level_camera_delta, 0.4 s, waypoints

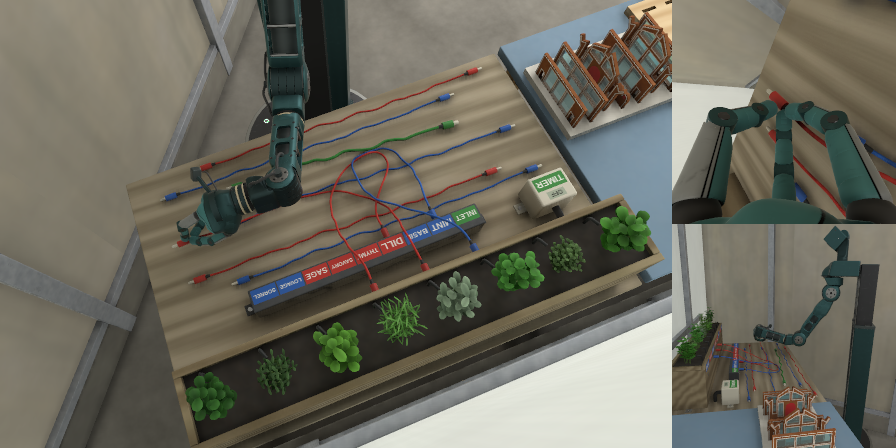R -346 996 367, -68 70 -21, 67 72 20, 4, tips 0 -17 152, 9 5 152, -3 1 155. Base. Camera 1057, -4 93 37, 100 4 0

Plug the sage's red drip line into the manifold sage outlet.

R496516499500500500499t500500500i489493493m511494494 B500500500
